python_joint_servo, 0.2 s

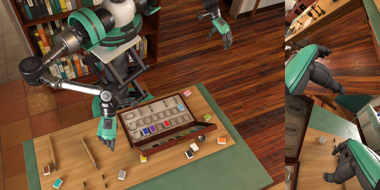R joints 61 87 -57 118 51 -83 84, 463 -437 98, 0 2 -100, 64 -77 -2, 36, tips 15 11 125, 15 82 125, 6 43 74, -10 41 66, -21 39 59. L joints 94 94 -82 128 70 -63 39, 448 342 149, 1 0 -100, -100 -1 -1, 96, tips 15 12 123, 21 -106 124, 4 -106 125, -13 -107 122, -28 -104 102. Torso joints 241. Base. Camera 903 -722 1075, -42 44 -79, 72 69 0
right.servo_j([1.062, 1.519, -0.994, 2.061, 0.889, -1.440, 1.473])
right.gripper.move(0.036)
right.move_thumb(0.015, 0.011, 0.125)
right.move_index(0.015, 0.082, 0.125)
right.move_middle(0.006, 0.043, 0.074)
right.move_ring(-0.010, 0.041, 0.066)
right.move_little(-0.021, 0.039, 0.059)
left.servo_j([1.634, 1.646, -1.431, 2.237, 1.224, -1.098, 0.684])
left.gripper.move(0.096)
left.move_thumb(0.015, 0.012, 0.123)
left.move_index(0.021, -0.106, 0.124)
left.move_middle(0.004, -0.106, 0.125)
left.move_ring(-0.013, -0.107, 0.122)
left.move_little(-0.028, -0.104, 0.102)
torso.move(0.241)
base.move(0.000, 0.000, 0.000)

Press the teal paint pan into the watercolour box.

right.servo_j([1.033, 1.622, -0.997, 1.998, 0.925, -1.352, 1.440])
right.move_index(0.015, 0.081, 0.125)
right.move_ring(-0.010, 0.041, 0.067)
left.servo_j([1.634, 1.645, -1.431, 2.237, 1.223, -1.098, 0.684])
